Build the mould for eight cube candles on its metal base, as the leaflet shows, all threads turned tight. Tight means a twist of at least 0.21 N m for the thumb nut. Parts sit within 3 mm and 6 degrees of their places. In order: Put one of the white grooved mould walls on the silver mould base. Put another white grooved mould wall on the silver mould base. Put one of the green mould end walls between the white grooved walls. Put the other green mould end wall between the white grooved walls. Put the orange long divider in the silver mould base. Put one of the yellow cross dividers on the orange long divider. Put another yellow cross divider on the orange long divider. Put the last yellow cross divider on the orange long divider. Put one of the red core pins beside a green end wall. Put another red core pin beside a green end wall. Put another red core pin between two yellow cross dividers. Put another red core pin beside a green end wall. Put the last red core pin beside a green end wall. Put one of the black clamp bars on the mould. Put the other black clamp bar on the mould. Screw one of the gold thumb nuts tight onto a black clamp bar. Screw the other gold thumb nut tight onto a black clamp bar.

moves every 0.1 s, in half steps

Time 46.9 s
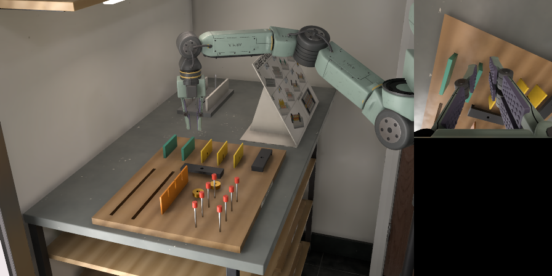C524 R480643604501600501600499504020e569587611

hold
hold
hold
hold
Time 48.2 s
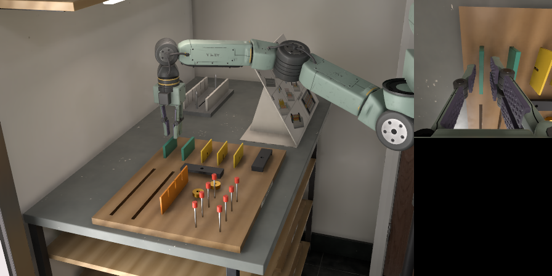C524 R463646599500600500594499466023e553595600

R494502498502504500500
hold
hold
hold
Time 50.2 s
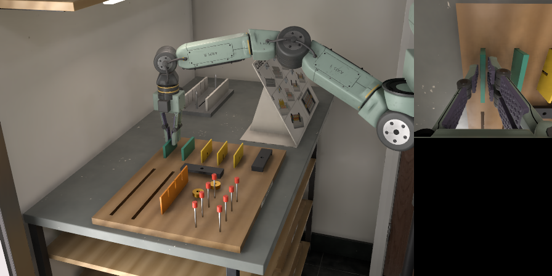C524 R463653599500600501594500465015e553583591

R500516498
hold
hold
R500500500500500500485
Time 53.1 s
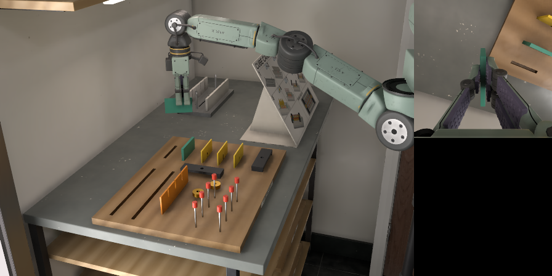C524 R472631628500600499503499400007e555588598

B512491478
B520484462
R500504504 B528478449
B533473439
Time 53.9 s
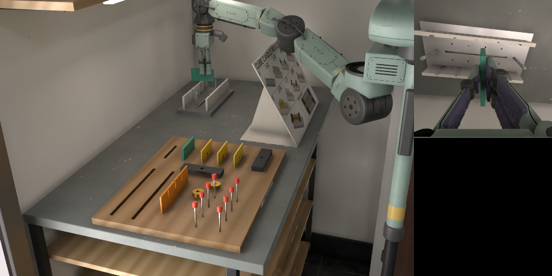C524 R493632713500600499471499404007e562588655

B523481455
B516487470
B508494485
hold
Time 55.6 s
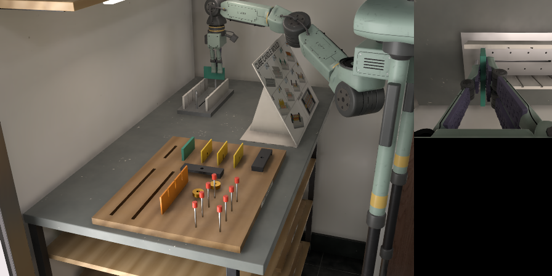C524 R503638732500600499464499407007e571589675

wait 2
R500500500
R499504498503500501500
R499508498
R498508501
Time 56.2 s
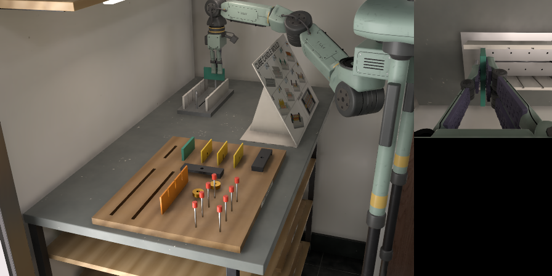C524 R503639732500600500464500407007e573588675

R498510501
R500512500
R502510499
R500510500
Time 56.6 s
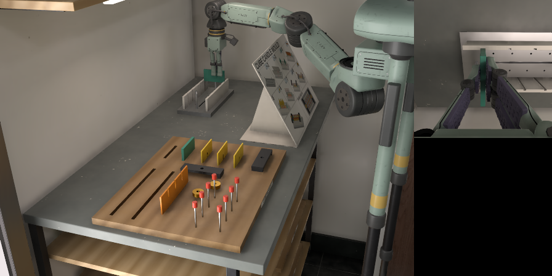C524 R502641732500600500464500407007e573589676

R500510500
R500512500
R501510502
R500510500
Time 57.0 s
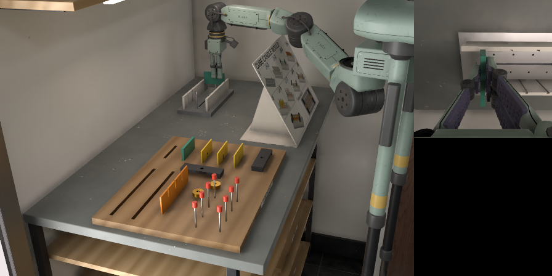C524 R502643732500600500464500407007e574590676

R500510500
R500510500
R500510500
R500512500
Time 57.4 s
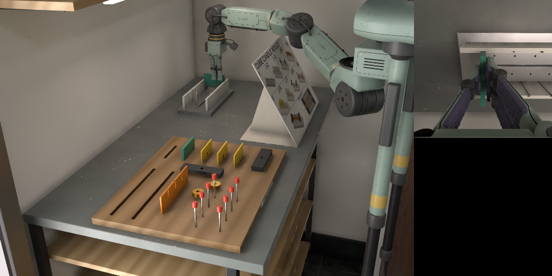C524 R502646732500600500464500407007e574590677

R500512500
R500512500
R500510500
R500510500
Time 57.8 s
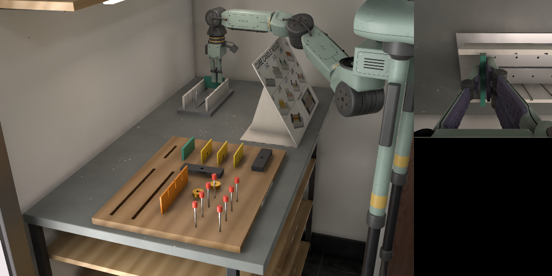C524 R502648732500600500464500407007e575591677

R500510500
R500512500
R500512500
R500510500
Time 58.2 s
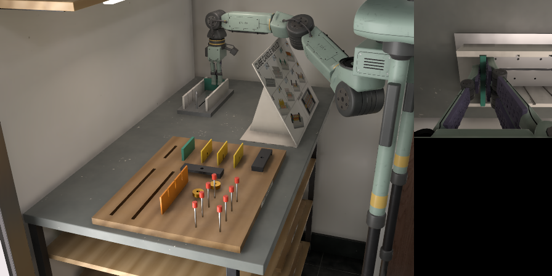C524 R502651732500600500464500407007e575592678

R500506500
hold
hold
R500500500500500500510
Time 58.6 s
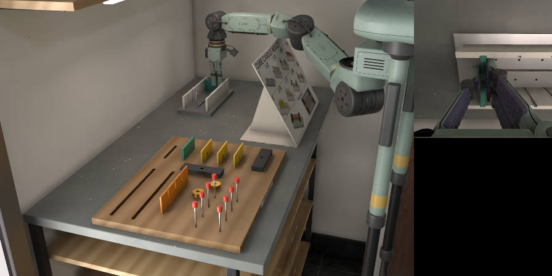C524 R502652732500600500464500407007e575592678

R500500500500500500509
hold
hold
hold
hold
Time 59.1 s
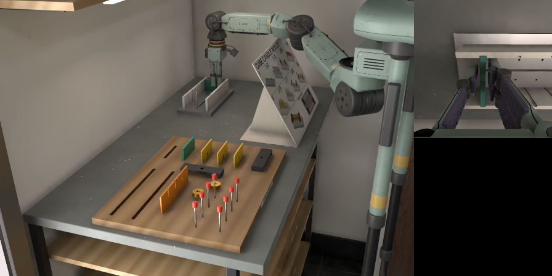C524 R502652732500600500464500407016e575592678

R500484500
R500466500
R500450500
R500446500
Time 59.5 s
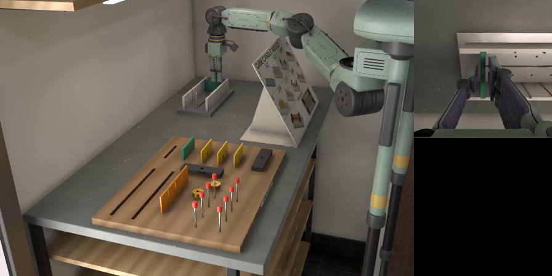C524 R502645732500600500464500407016e574590677

R500456500
R500470500
R500486500
hold
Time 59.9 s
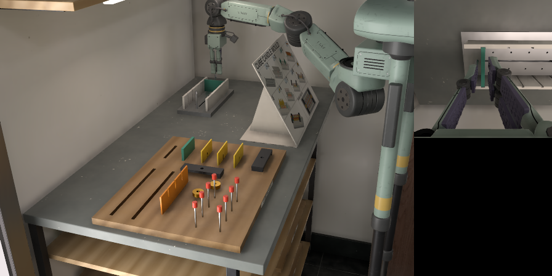C524 R502638732500600500464500407016e572588675

hold
B499501501
B493504507
B481509518
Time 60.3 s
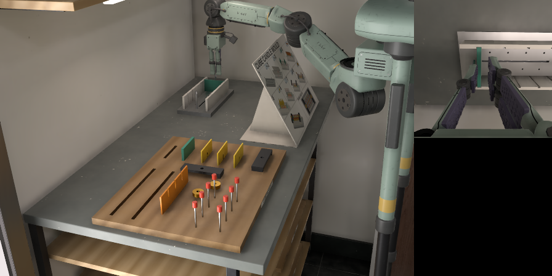C524 R502639730500600500464500407016e572588673

B468514531
B457519541
B449523549
B445524553
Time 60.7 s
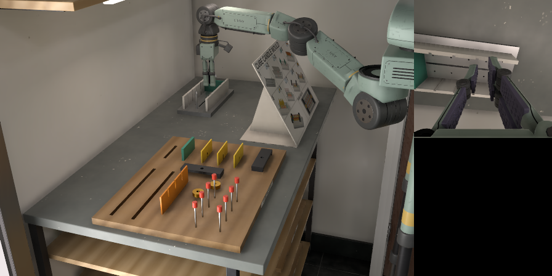C524 R495639696500600500476500403016e571589648

B446523552
B450521548
B459518540
B470514531
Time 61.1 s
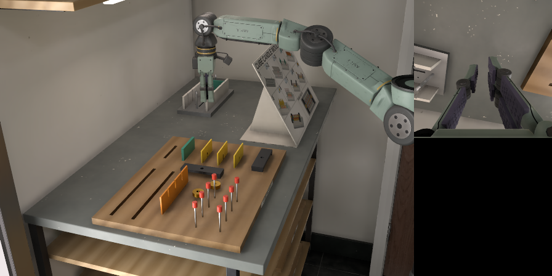C524 R492638648500600501491500400016e574588616

B484508517
hold
hold
hold
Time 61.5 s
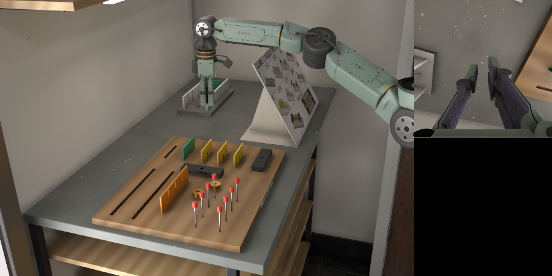C524 R491638644500600500493500400016e575588609

hold
hold
hold
hold
hold
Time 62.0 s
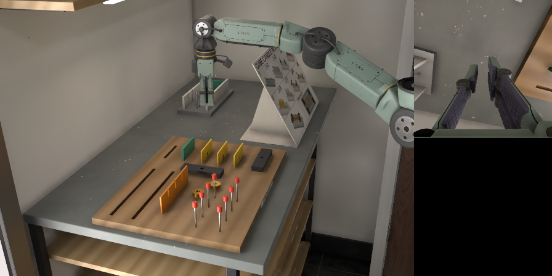C524 R491638643500600500493500400016e575588609

R494502479500486500506
R486504454500468500500
R478504427500450500500
R470504408500436500500
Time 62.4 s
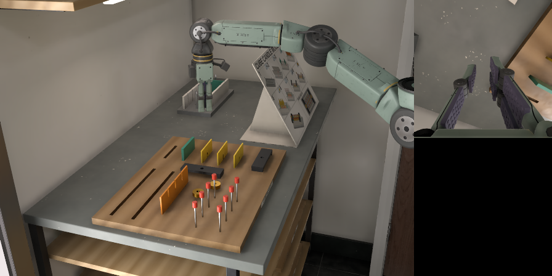C524 R488639631500600500521500402022e576587609

R469506400500430500500
R469508396500428500500e484504490
R469508396500428500500e478516491
R469510400500428500500e473512484
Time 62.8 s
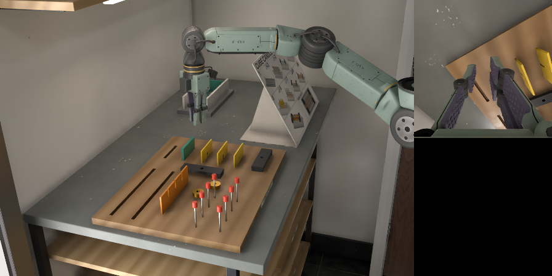C524 R481641608500600501569501428022e572587607

R471512410498432498500e472510478
R475516423498438498500e472514480
R486522452500454500500
R494526477500470502500
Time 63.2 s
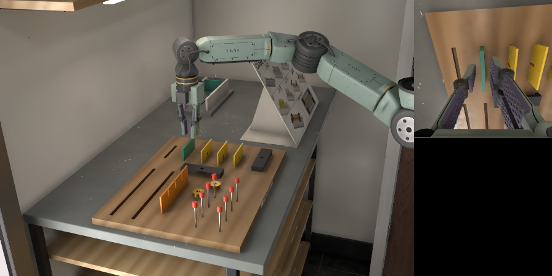C524 R477645594500600501592500462022e567589603

R497516494498486500500
hold
R500500502500500500500
hold
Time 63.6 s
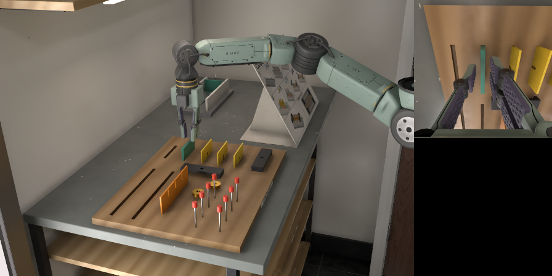C524 R477646594500600500594500465022e567591603

hold
R500500500
hold
R500508500500500500493
R500526500
R500536500500500498500
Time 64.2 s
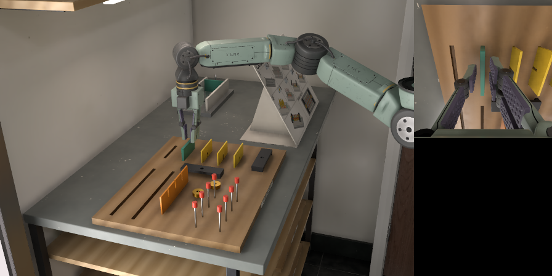C524 R477649594500600500594500465018e567592604

R498534500
R498524500
R500512500
hold
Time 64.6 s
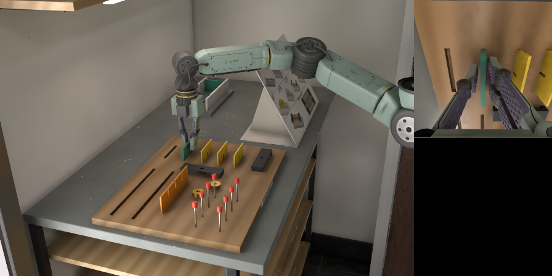C524 R477654594501600500594499465015e566594604

hold
R500500500500500500485
hold
hold
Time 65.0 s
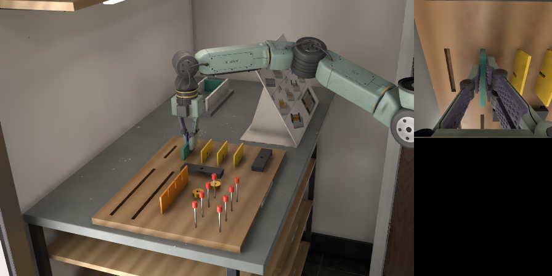C524 R477654594501600500594499465008e566594604

hold
hold
hold
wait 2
R500480500
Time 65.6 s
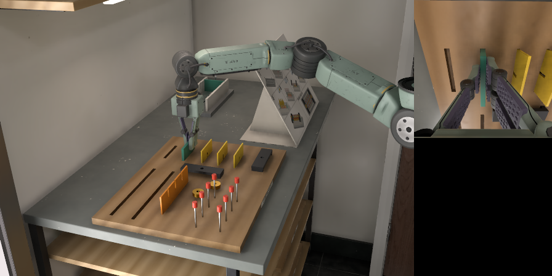C524 R477654594501600500594499465007e566594604

R500460500500498500500
R502448502500482500500
R505450503500460500500
R509460505500440500500
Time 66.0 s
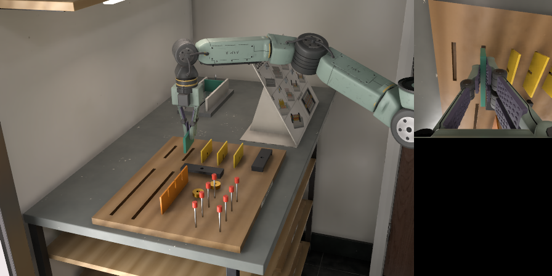C524 R477646594501600500597499475007e567590603

R509472507500426500500
R510480509500418500500
R509482507500416500500
R511482506500416500500
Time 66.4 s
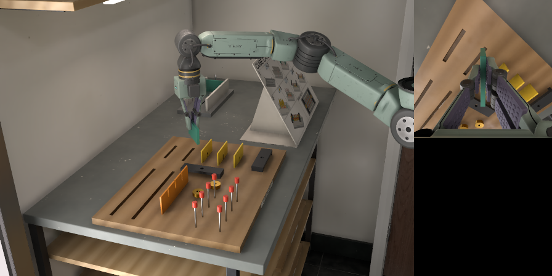C524 R479639596501600500595499531007e569590604

R511480506500414500500
R511480506500416500500
R511480506500416498500
R509482507502420498500
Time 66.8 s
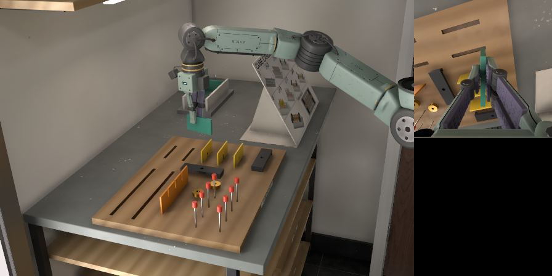C524 R482635597500600501551499586007e570590606

R509484507502426500500
R507486505500442500500
R505490503500462500500
R502496502500480500500
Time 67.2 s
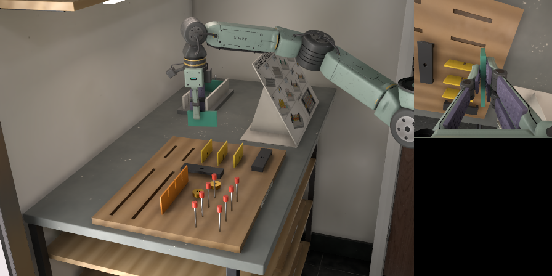C524 R484632598500600501510499600007e571589607

hold
hold
hold
B503498497
B513494488
